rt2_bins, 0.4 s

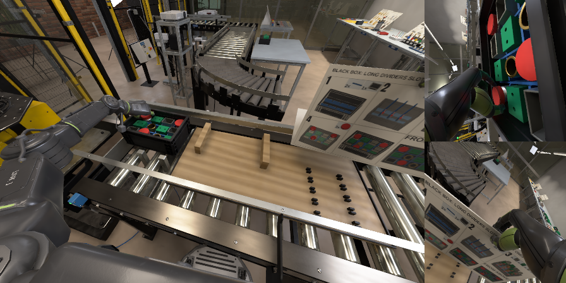R 545 -449 397, 10 -1 -99, 99 -11 10, 0, tips 13 41 123, 21 55 124, 4 52 125, -10 43 56, -22 42 51. L 672 491 73, 54 34 -77, -52 86 1, 31, tips 14 -15 124, 15 -77 125, 7 -45 63, -10 -43 56, -22 -42 51. Base. Head 10 47. Camera 103 14 555, 67 12 -73, 17 -98 0

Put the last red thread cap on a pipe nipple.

0 128 128 128 128 128 128 255 128 128 128 128 128 128 128 128 128 128 128 128 128 128 128 128 128 128 128 128 128 153 128 134 128 128 122 128 128 128 129 128 128 128 128 128 128 128 128 128 128 128
